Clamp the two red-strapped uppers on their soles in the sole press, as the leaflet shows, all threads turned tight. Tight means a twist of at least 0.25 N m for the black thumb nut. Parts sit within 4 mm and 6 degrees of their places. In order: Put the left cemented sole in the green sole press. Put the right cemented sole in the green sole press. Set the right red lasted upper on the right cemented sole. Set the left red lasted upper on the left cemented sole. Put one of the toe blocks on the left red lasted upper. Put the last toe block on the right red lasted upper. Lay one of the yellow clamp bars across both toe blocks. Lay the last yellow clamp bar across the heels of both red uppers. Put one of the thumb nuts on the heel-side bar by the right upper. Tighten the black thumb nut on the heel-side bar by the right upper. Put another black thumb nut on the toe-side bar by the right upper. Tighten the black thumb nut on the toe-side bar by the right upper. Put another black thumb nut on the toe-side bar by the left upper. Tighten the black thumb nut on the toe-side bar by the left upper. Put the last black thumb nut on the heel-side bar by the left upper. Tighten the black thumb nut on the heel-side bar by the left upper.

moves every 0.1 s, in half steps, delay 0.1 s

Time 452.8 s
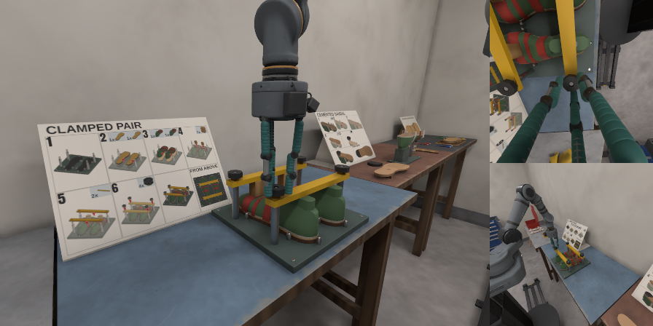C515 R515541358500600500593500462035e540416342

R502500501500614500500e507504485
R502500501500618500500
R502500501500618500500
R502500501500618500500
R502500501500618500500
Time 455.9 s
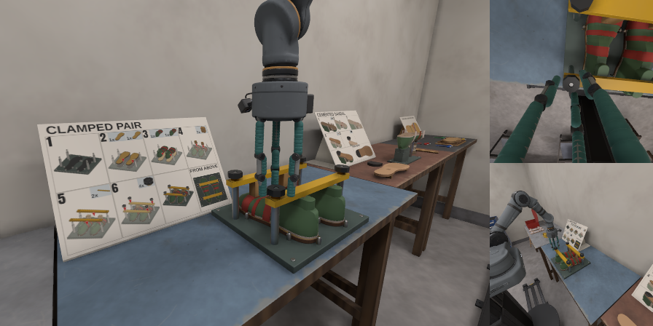C515 R515541358500600500506500600048e545423333

R500464500502498501500
R502438501502496501500
R500418500505490503500
R499404502515468509500
R500396500527446514500
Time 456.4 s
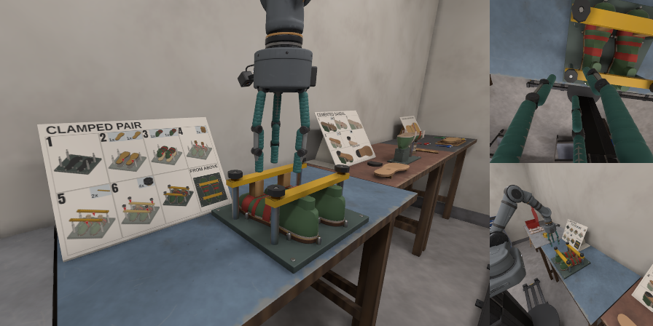C515 R515523358496600506494494600076e553412325

R501400498543426514500
R500412500554416512500
R499428502557420507500
R498444503554430500500
R497464501543448498500e542488458
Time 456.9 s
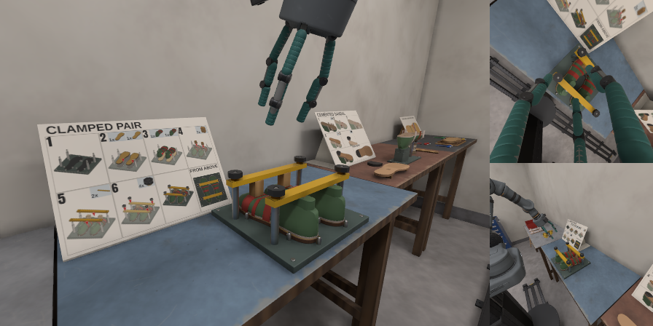C515 R515501359470587538436452560080e575400303

R497478498530466497500e525492475
R497490498515484498500
hold
hold
hold
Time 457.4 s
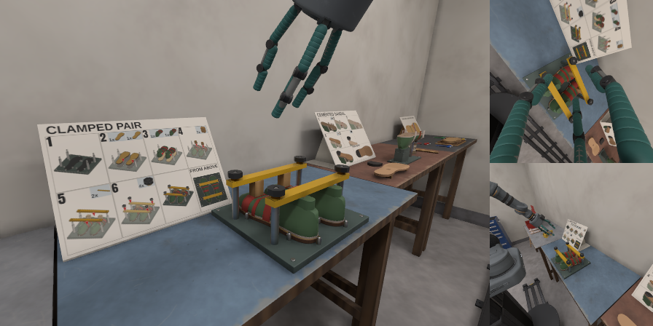C515 R515498358465582545427446541080e578399299

hold
hold
hold
hold
hold
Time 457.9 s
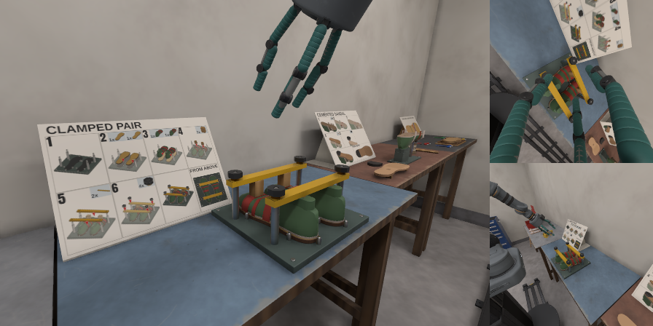C515 R515498358465582545427446542080e578399300

hold
hold
hold
hold
hold
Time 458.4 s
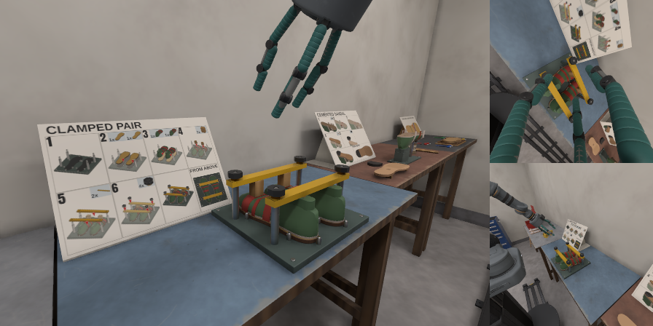C515 R515498358465582545427446542080e578399300

done
